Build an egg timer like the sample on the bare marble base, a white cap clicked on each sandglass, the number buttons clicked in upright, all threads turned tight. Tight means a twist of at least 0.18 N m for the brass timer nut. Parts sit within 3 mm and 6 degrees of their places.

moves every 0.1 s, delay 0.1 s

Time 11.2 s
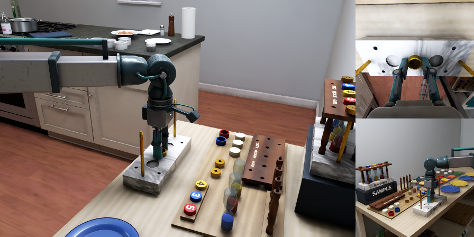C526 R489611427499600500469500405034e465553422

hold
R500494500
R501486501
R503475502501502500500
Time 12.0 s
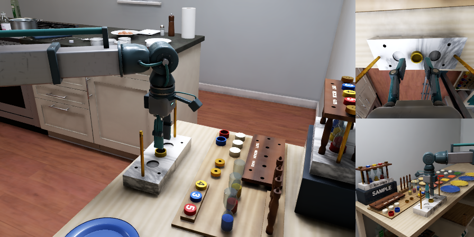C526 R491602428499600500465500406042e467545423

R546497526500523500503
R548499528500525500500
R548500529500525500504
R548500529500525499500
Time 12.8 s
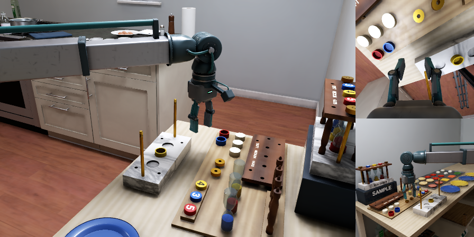C526 R520600445500600500424500435046e496543439

R539532523500520500500
R530531517500515499500
R520526512500510499500
R511516507500506500500
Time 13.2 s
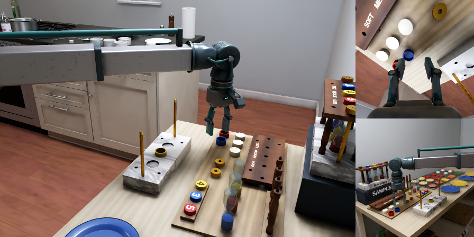C526 R533608453500600500411500455046e509551446

hold
R502503501
hold
hold
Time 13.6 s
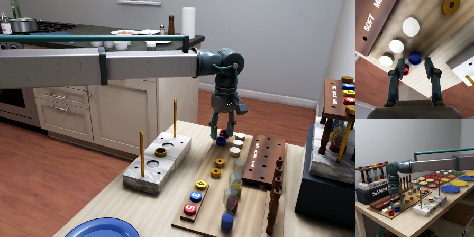C526 R535612455500600500409500460046e512554448

R500504500
R499508500
R499510500
R499510500
R500508500
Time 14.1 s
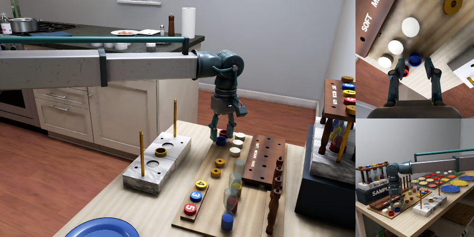C526 R535614455500600500409500459046e512556448

hold
hold
hold
R500500500500500500478
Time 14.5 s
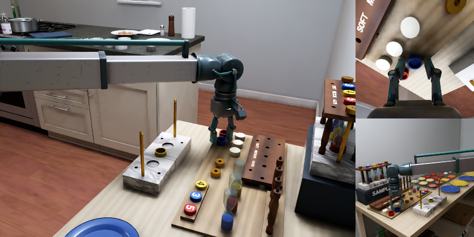C526 R535616455500600500409500459046e512558448

hold
hold
hold
hold
hold
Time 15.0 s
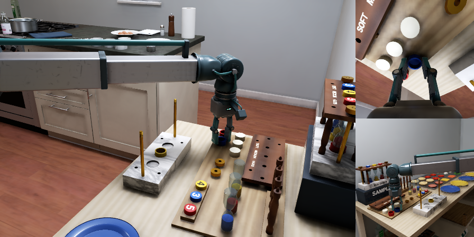C526 R535616455500600500409500459033e512558448

R500496500
R500490500
R497478497
R492463492
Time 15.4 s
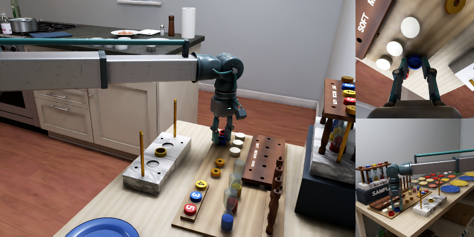C526 R535615455500600500409500459032e512557448

R481457482
R467460472500501500500
R453471466500502500500
R443484465500503500500
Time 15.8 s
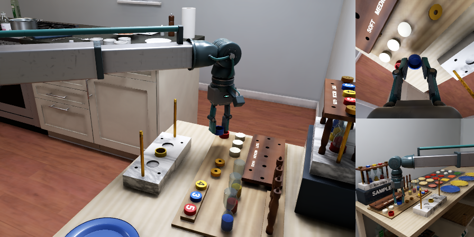C526 R531603451500600500409500460032e507547444

R435493471500503500500
R430499479
R432505488500502500500
R439514495500502500500
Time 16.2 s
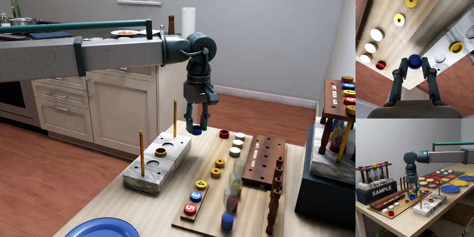C526 R511599440500600500407500462032e487543434

R454520499
R471523501
R486519501
R494512501
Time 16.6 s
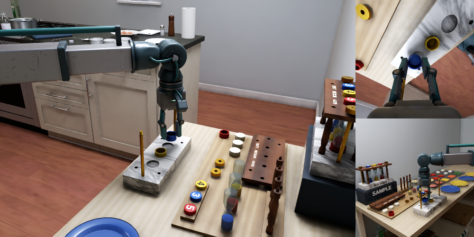C526 R495604439500600500407500464032e471548432

hold
hold
hold
hold
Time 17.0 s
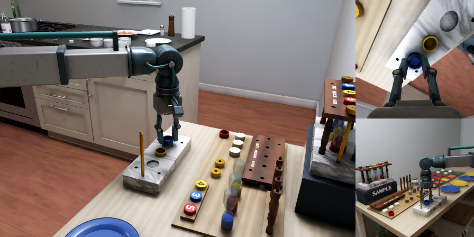C526 R493607439500600500407500464032e469550432

R500501500
R501503499501500500500
R501505499
R501507499
R500507499501500501500
R500507500
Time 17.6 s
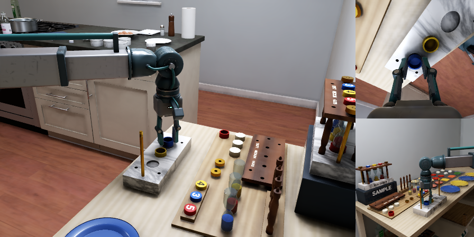C526 R494609439500600501407500464032e469551432

R500505500
R500503500500500500500
hold
R500501500
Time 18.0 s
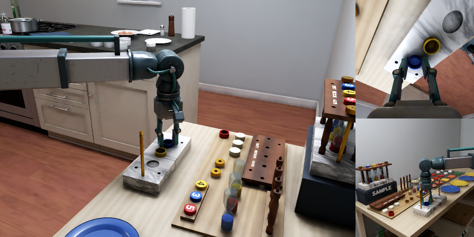C526 R494610439499600502407500464032e470553431

hold
hold
R500500500500500500510
hold
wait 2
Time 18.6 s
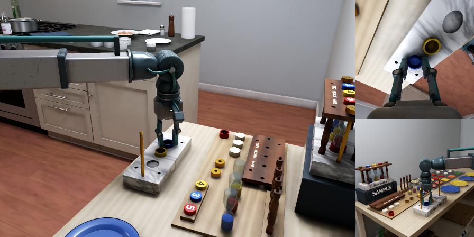C526 R494610439499600502407500464034e470553431

hold
hold
R500497500
R500491500
R501480501500499500500
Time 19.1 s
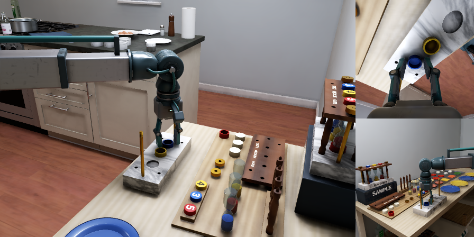C526 R494610439499600502407500464042e470553431

R504465502500497500500
R512459507500490500500
R525463515500479500500
R540475524499467500503
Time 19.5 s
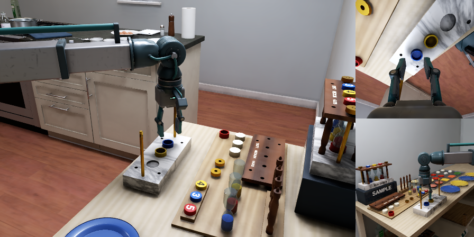C526 R495600440500600502409500459042e471545432

R552487531499457500500
R560496534499450500504
R563502536500447499500
R562511536500447499500
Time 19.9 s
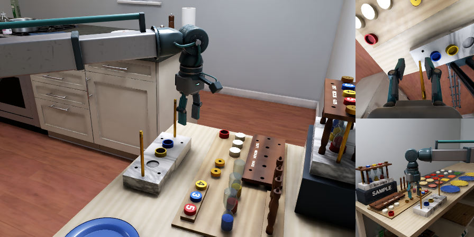C526 R511595450499600500437500422046e485540441

R560521535500449499500
R555531532500454499500
R549538529500459499500
R539538523500467499500
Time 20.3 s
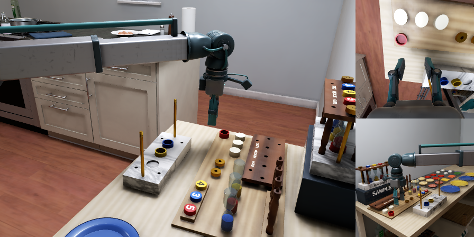C526 R530602461500600500487500401046e505544452

R528530517500475499500
R518521511500484500500
hold
hold
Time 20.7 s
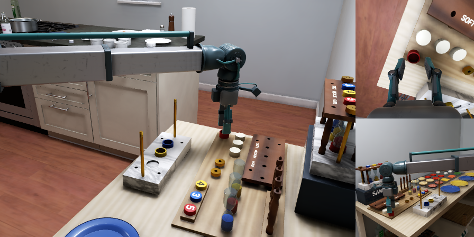C526 R539611466500600500514500401046e515553458

hold
hold
R499504500
R499508500
R499511500
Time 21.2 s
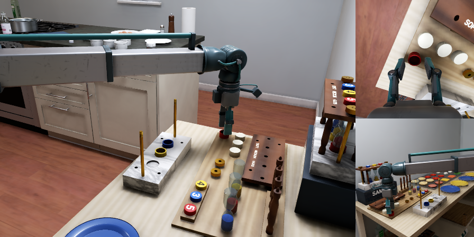C526 R539613467500600500516500401046e516555459

R500511500
R500508500
hold
R500502500
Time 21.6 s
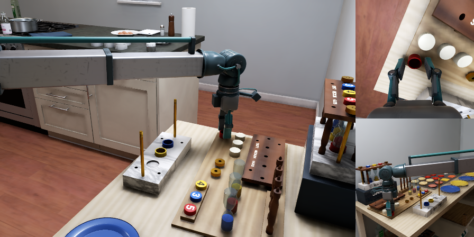C526 R539616467500600500515500401046e516558459

R500501500500500500478
hold
hold
hold
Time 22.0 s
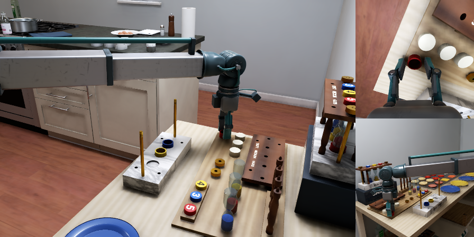C526 R539616467500600500515500401042e516558459

hold
hold
R500499500
R500493500
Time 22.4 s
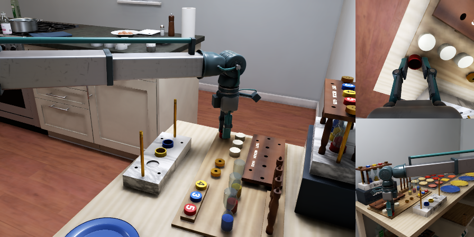C526 R539616467500600500515500401032e516558459

R499486500
R495472496500499500500
R490461491500498500500
R479458480500496500500
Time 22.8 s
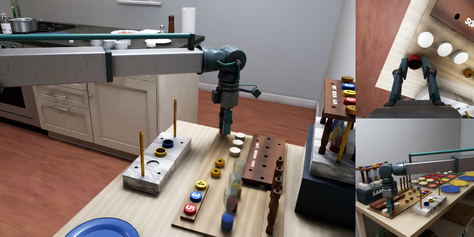C526 R539611466500600500516500401032e515555458

R468462470500494500500
R457475461500492500500
R452486456500491500500
R449495453500490500500
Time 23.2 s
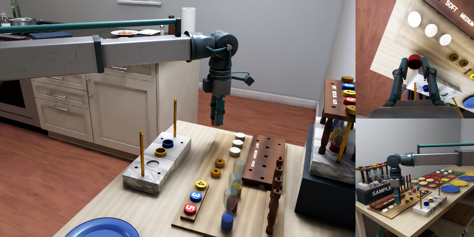C526 R529600457500600500522500403032e507544451

R448499453500490500500
R448500453500490500500
R448500452500490500500
R448500452499490500500
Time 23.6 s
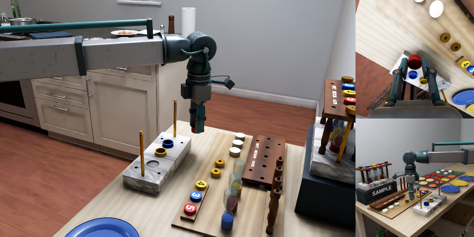C526 R513599441500600501533500406032e490543437

R448500452499490500500
R448501452499490501500
R449503454500491501500
R455511459500492501500
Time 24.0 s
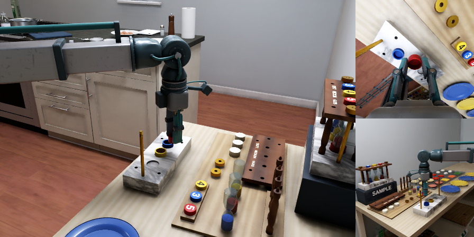C526 R496599426500600500543500410032e473543423

R464519467500493500500
R476523478
R487521488
R495514495
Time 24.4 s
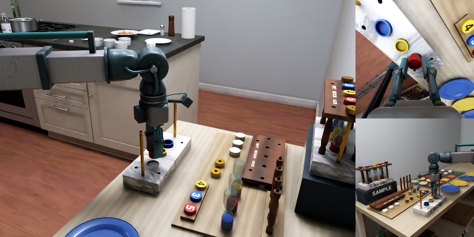C526 R485605416500600500550500413032e461547412

R498508498
hold
hold
hold
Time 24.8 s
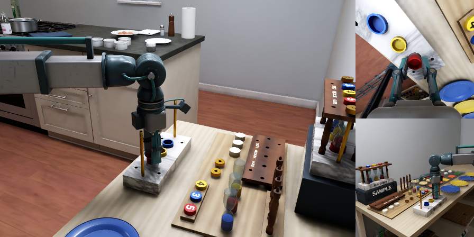C526 R484607415500600500550500413032e460550411

hold
R500502500
R500504499501500500500
R500506499
R500507499
R500507500
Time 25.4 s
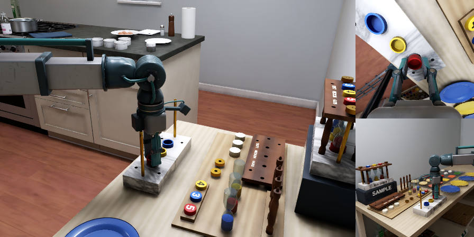C526 R484609415500600501550501413032e460551411

R500507500
hold
hold
hold
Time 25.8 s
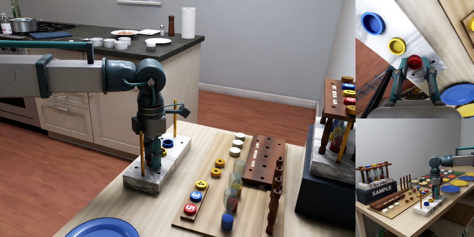C526 R484611415500600501550501413032e460553410

hold
R500500500500500500510
hold
hold
hold
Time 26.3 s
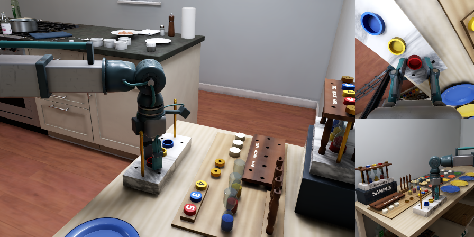C526 R484611414500600501550501413042e460553410

R500497500
R500490500
R501477499499500500500
R504461497
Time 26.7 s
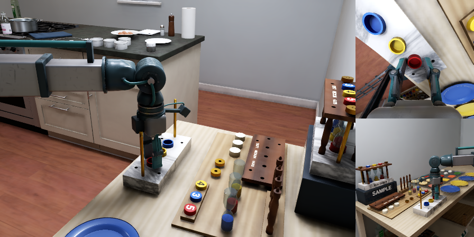C526 R484609414500600501550501413042e460552410

R512449491
R523445482
R536451473
R547464465
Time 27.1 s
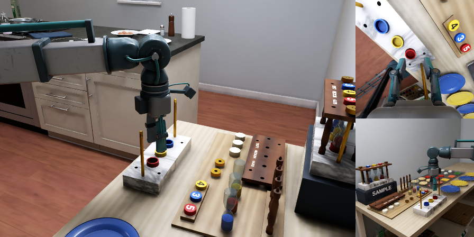C526 R489594411500600500550500413042e462541409

R555478459
R559489455
R561496454
R561499453
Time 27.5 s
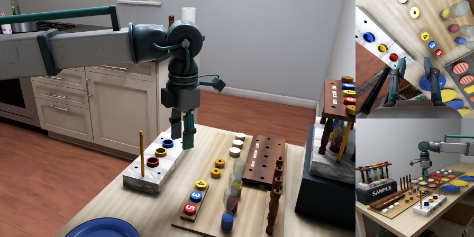C526 R506586399500600500550500413042e479532399

R559502455
R556507457
R548512463
R535515473
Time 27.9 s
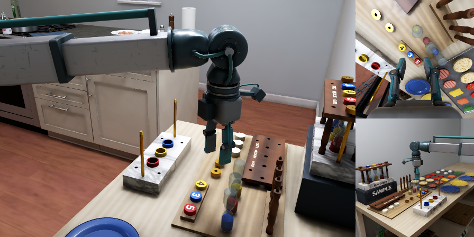C526 R525587385500600501550500413042e498532387

R522514483
hold
hold
R501502499
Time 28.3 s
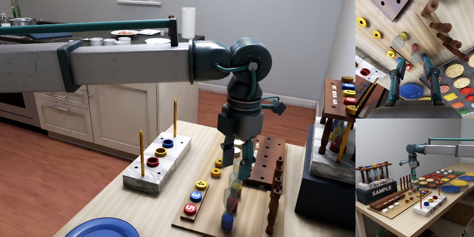C526 R532591379500600500550500413042e507536381

hold
hold
hold
R500504500
R500509500
